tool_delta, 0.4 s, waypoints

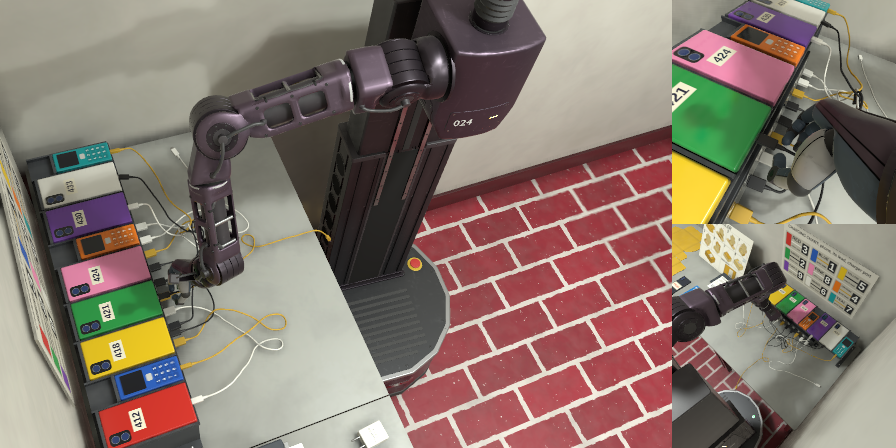R -157 1360 653, -29 87 -39, -38 27 89, 5, tips 15 27 91, 15 52 92, 5 37 62, -8 34 56, -18 33 51. Base. Camera 1450, 11 84 53, 99 -12 0

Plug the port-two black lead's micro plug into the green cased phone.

R501500499499500500495t499505500i500495500m500500500l500500499 B500500500
